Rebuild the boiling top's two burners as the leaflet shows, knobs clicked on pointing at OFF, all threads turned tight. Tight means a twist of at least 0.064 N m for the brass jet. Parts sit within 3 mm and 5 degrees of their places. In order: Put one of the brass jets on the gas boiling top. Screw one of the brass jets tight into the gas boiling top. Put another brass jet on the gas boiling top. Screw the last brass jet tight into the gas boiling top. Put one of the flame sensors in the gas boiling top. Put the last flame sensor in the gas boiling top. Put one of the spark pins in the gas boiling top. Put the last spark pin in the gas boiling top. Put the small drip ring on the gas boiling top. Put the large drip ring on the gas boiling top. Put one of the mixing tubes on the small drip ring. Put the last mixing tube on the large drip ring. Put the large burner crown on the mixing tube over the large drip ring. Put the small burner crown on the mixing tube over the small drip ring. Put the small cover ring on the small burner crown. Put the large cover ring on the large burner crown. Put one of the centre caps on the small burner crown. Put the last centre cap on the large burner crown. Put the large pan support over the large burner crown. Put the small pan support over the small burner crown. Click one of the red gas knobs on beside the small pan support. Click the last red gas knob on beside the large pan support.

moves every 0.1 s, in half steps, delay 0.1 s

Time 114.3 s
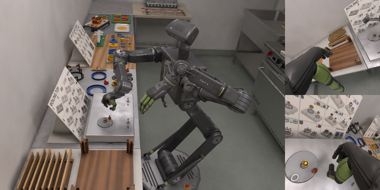C534 R461735571499600500423500564008t517531606i518563607m506543573r490540565l478540559e473678628 L521675494500600501595500531096t515512623i521394624m504394625r487393622l472396602e613655488

R480494611e488426586
R480496609e498426587
R478496611e502440590
R478496611e503468596
R476498609e503490600
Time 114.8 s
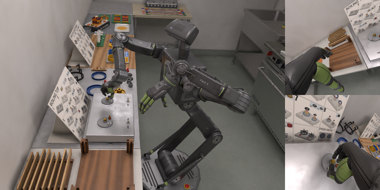C534 R455734600499600499423500564008t517531606i518563607m506543574r490540566l479540559e470661653 L521674494500600501595500531096t515512623i521394624m504394625r487393622l472396602e613656488

R476502609e510496604 L500498504
R476500609
R478500607
R476500607e530516607
R476502607e536524603
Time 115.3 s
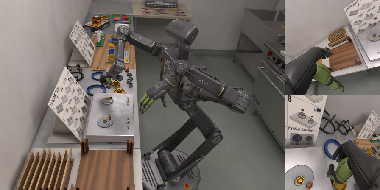C534 R448734630500600500423500564008t517531606i518563607m506543574r490540566l479540559e474659682 L521674495500600501595500531096t515512623i521394624m504394625r487393622l472396602e613656488

R474502610e545520600
R474504608
R476506605
R474504608e562540586
R474506606e563542575
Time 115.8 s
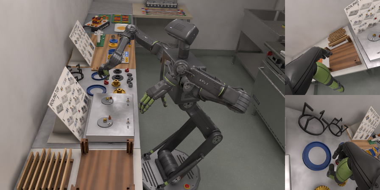C534 R441736658500600500423500564008t517531606i518563607m506543574r490540566l479540559e487666709 L521674495500600501595500531096t515512623i521394624m504394625r487393622l472396602e613656488

R472508608
R472506606500500500500
R471508604
R469510604
R469514604
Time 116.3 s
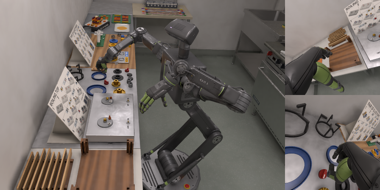C534 R433738687500600499423500564008t517531606i518563607m506543574r490540566l479540559e504675726 L521674495500600501595500531096t515512623i521394624m504394625r487393622l472396602e613656488

R469514604
R469516604
R467520604
R469524600
R469526598
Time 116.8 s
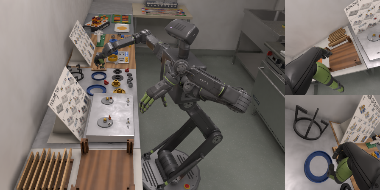C534 R425743716500600500423500564008t517531606i518563607m506543574r490540566l479540559e513681731 L521674495500600501595500531096t515512623i521394624m504394625r487393622l472396602e613656488

R468530592
R469532586
R477528567
R485522544
R492510519
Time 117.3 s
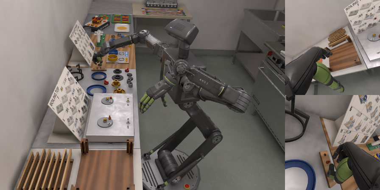C534 R417751738500600500423500564008t517531606i518563607m506543574r490540566l479540559e511681730 L521674495500600500595500531096t515512623i521394624m504394625r487393622l472396602e613656488

hold
hold
hold
R500498498
R500504496500502500500
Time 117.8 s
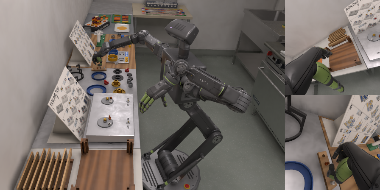C534 R417752740500600500423500564008t517531606i518563607m506543574r490540566l479540559e509681729 L521674495500600501595500531096t515512623i521394624m504394625r487393622l472396602e613656488

R499514492500502498500
R497522492
R499524494
R502520498t500505500i500496500
R502512500
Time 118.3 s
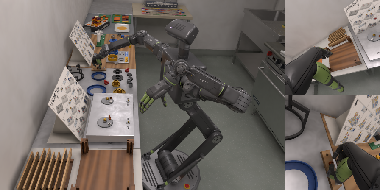C534 R416757738501600500423501564007t517531606i518563607m506543574r490540566l479540559e507682728 L521674495500600501595500531096t515512623i521394624m504394625r487393622l472396602e613656488

Ri500495500
R500498498i500495500
Rt500501500i500495500
Rt500497500i500495500
Rt500499499i500499499
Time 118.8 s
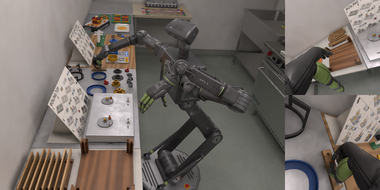C534 R416759738500600500423500564000t517535607i519556608m506543574r490540566l479540559e506682728 L521674495500600500595500531096t515512623i521394624m504394625r487393622l472396602e613656488

Rt501503498i501498498m500500499r500500499l500500499
Ri501498498m500500497r500500497l500500497
Rt501505498i501496498
Rm500500497r500500497l501500498
R502498496t500502499i500497499m500500497r500500497l501501498
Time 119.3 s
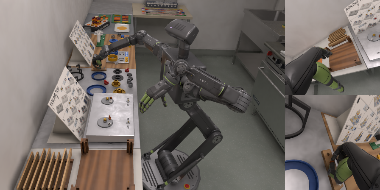C534 R416759738500600500423501564000t518535606i519555607m506543571r490540563l479540557e506682728 L521674495500600500595500531096t515512623i521394624m504394625r487393622l472396602e613656488

Rm500500497l500501498
Rm500500497r500501498l500500498
Rr500501498l500500498
hold
hold
R500498500
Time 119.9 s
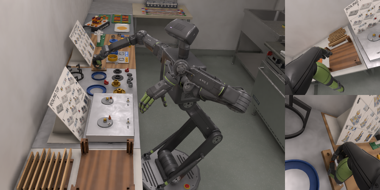C534 R416759738500600500423501564000t517535606i519555608m507544567r490541559l478540553e507682728 L521674495500600500595500531096t515512623i521394624m504394625r487393622l472396602e613656488

R500498502
hold
hold
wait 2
R502498500
hold
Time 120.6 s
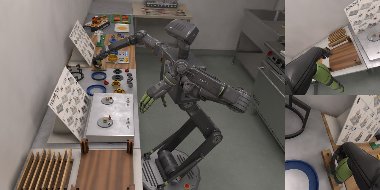C534 R416759738500600500423501564000t517535606i519555608m507544567r490541559l478540553e506682728 L521674495500600501595500531096t515512623i521394624m504394625r487393622l472396602e613656488

hold
hold
R502488500
R502476496
R506474479
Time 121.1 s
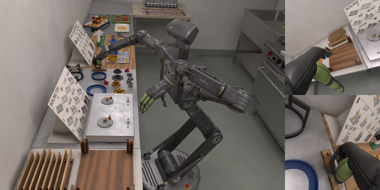C534 R416758739501600500423501564000t517535606i519555608m507544567r490541559l478540553e507682728 L521674495500600500595500531096t515512623i521394624m504394625r487393622l472396602e613656488

R513478458
R523478433
R526474413
R531470402t500504499i501496498m500501499r500501499
R533472402i501495498
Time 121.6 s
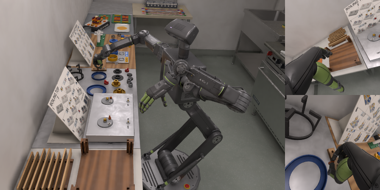C534 R420752725500600500423500564000t517535606i519555608m507544567r490541559l478540553e511682730 L521674495500600500595500531096t515512623i521394624m504394625r487393622l472396602e613656488

R535472399t501505498i501495497m500501498r500501498l500501499
R535472397t501506497i501494496m500500498r500501498
R535472397t501507497m500500498l500501498
R535474399i501493496m500500498r500501499
R535474401e463482476
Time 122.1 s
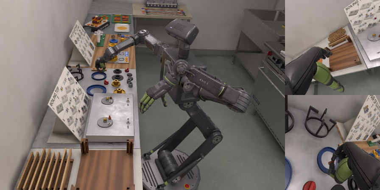C534 R430744698500600500423500564000t517535606i519555608m507545564r490542557l478542552e508681729 L521674495500600500595500531096t515512623i521394624m504394625r487393622l472396602e613656488

R537474399e454476469
R535476401
R537478401502500498500
R537478399t500506497i501494496r500500499
R537478399i501495497
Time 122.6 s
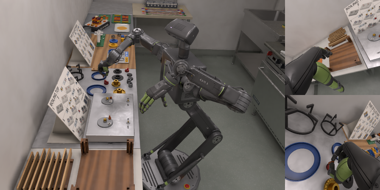C534 R439738671500600500424500564000t517535606i519555608m507545563r490543556l478542551e496675720 L521674495500600500595500531096t515512623i521394624m504394625r487393622l472396602e613656487

R535480399i501494496e440472432
R535482399e441472422
R537484399t501503499i501497498e442480412
R537490399i501496498m500500501r500500501l501500501e447480407
R535494397t501504498i501496497e454468394
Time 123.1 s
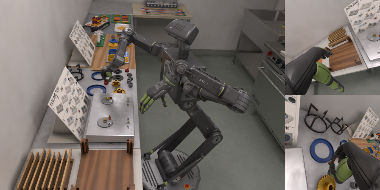C534 R449733644501600501424500564000t517535606i519555608m507545563r490543556l478542551e480669701 L521674495500600501595500531096t515512623i521394624m504394625r487393622l472396602e613656488

R533498400t500504498m500500502r500500501e465458387
R531506404m500500501e473468388
R526516413500498500500t500505498i501495497e478492398
R518520432t501506498i501494497m500500499r500500499e485506421
R511520456t501507497
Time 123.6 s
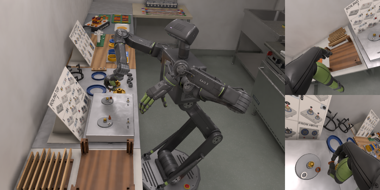C534 R458734616501600501423500564000t517535606i519555608m507545564r490543557l479542552e470662671 L521675494500600501595500531096t515512623i521394624m504394625r487393622l472396602e613656488

R504512481i501493496l500500499
Rt500505498i501495497m500500499
Rt500503499i501496498
Rm500500501r499500501l500500501
Rm500500502l500499502
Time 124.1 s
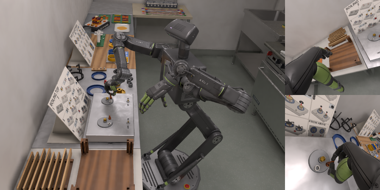C534 R459738610501600501423500564000t517535607i519555608m507545563r490543556l478542551e469664664 L521674495500600501595500531096t515512623i521394624m504394625r487393622l472396602e613656488

Rm500500502r500500502
R500498504
hold
hold
R500498504
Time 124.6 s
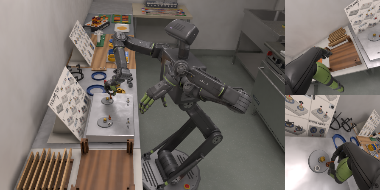C534 R459738610501600501423500564000t517535607i519555608m507545565r490543558l478541553e469664665 L521675494500600501595500531096t515512623i521394624m504394625r487393622l472396602e613656488

hold
hold
R502504504498500502500
R505508506
R505510506
R502510504
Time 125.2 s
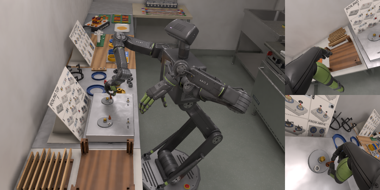C534 R459739611500600500423500564000t517535607i519555608m507545565r490543558l478541553e469664665 L521675494500600501595500531096t515512623i521394624m504394625r487393622l472396602e613656488

R500506504
hold
Rt501503498m500500501
Rr500499500
hold
hold
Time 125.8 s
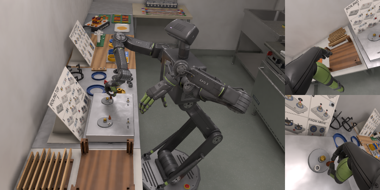C534 R459740611500600500423500564000t517534606i519555608m507545566r490542558l478541553e469665665 L521675494500600501595500531096t515512623i521394624m504394625r487393622l472396602e613656488

R502504502t501506497i501495496l501500501
R502510500t501510495i501491494l501500500
R502516500t502512494i502489493m500500498r500501499l500501499
R502522502t502515493i503487492r500501498
R502528504t502517491i503485490m500500498l500501499
R500532502t503519490i504483489l500500499
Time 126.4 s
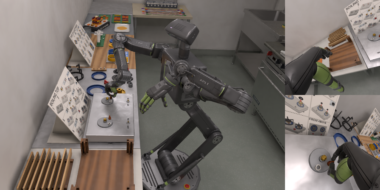C534 R459742611499600500423499564000t517535606i519555607m507545564r490542557l478541552e469666665 L522674495500600501595500531096t515512623i521394624m504394625r487393622l472396602e613656488

R500526502t503521488i504481487
Rt504522487i505479485m500500499
Rr499501499
Rt504522488
R500518504
R500510502
R500500502t503517491i504484489
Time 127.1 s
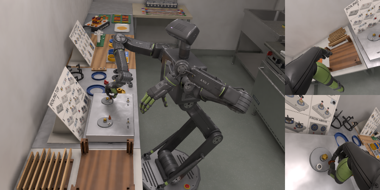C534 R459743611499600500423499564000t517535605i519556608m507545563r490543556l478542551e468667664 L522674495500600501595500531096t515512623i521394624m504394625r487393622l472396602e613656488

R500496502t501506497i501494497
R500496502t500499499i500501499
Rt500496500i500503499
R500496502t500494500i499505499
Rt500496500i499506500m500500501r500500501
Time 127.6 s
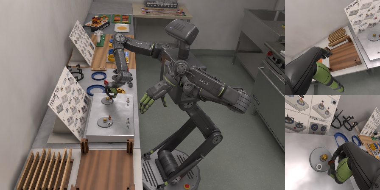C534 R459743611500600500423500564002t517534605i519557607m507545563r489543556l478542551e469667664 L521675494500600501595500531096t515512623i521394624m504394625r487393622l472396602e613656488

Rt500499501i499505501m500499505r500500503l500500503
R502496502t501501501m500500506r500498505l500499504
R502482502m500500506r501496505l501498506
R501466506m500500506r500498505
R499462524m500499505r500499505l501500502
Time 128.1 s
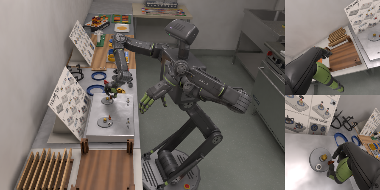C534 R459741611500600500423500564008t517531606i518563608m507544569r490541561l478540555e469666664 L521675494500600501595500531096t515512623i521394624m504394625r487393622l472396602e613656488

R495466549r500501503l500500502
R491472578t500499501r500500502
R487476596
R482482605
R478488607l501500501e544500608
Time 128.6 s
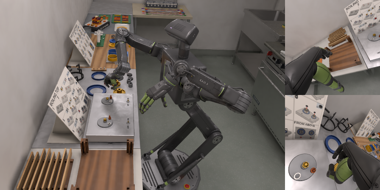C534 R457733625500600500423500564008t517530607i518564608m507543574r490540566l478539559e473662682 L521675495500600501595500531096t515512623i521394624m504394625r487393622l472396602e613656488

R478494605e552506605
R475498603e558516600
R473500604e563526596
R471502604e569532591
R472508606e571536581
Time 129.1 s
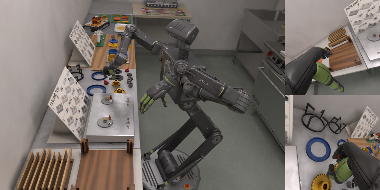C534 R450731653500600500423500564009t517530607i518564608m507543574r490540566l479539560e488665710 L521674495500600501595500531096t515512623i521394624m504394625r487393622l472396602e613656487

R471510602
R469512602
R469514600500500500500
R467518602
R467518598
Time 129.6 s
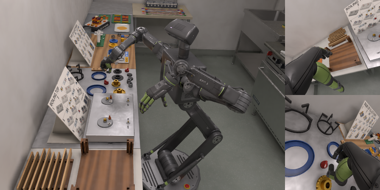C534 R442735682500600500423500564009t517530607i518564608m507543574r490540566l479539560e506676727 L521674495500600501595500531096t515512623i521394624m504394625r487393622l472396602e613656487

R467522598
R467522598
R467524598
R467526596
R469530596
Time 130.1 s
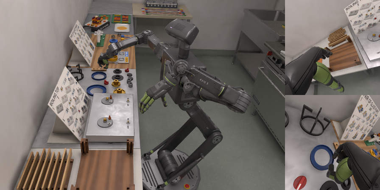C534 R433741709500600500423501564009t517530607i518564608m507543574r490540566l479539560e517683733 L521674495500600501595500531096t515512623i521394624m504394625r487393622l472396602e613656487

R468532594
R472534590
R475534583
R483528564
R491520541
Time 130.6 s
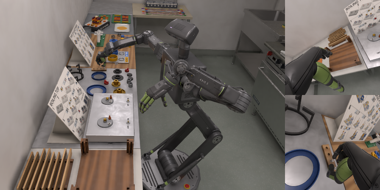C534 R425750734500600500423500564009t517530607i518564608m507543574r490540566l479539560e518683733 L521674495500600501595500531096t515512623i521394624m504394625r487393622l472396602e613656487

R496510519
R498502504
hold
hold
hold
hold
